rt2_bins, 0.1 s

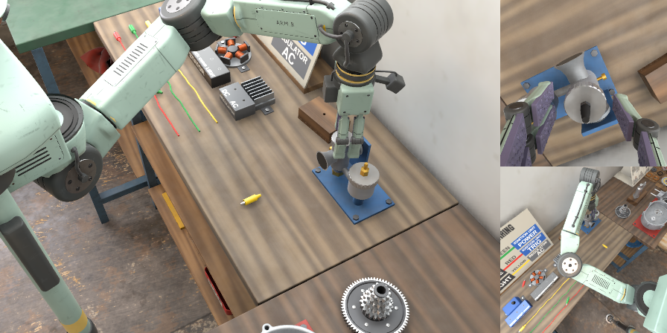R 654 -285 976, 0 0 -100, 61 79 0, 60. Base. Camera 93 -710 1710, 40 50 -77, 77 -64 -2

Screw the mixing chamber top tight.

0 128 128 134 128 128 128 127 128 128 128
